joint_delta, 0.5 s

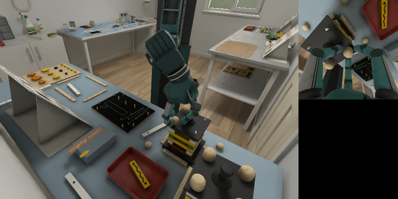R joints -2 23 90 41 -104 109, 505 86 150, 0 -1 -100, -6 -100 1, 35, tips 0 -26 152, 22 13 153, -22 13 153. Torso joints 798. Base. Camera 900 75 501, -80 -16 -58, -23 97 3

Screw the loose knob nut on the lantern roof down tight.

R500498497500503496497t500502500i497498500m503498500 B500500500
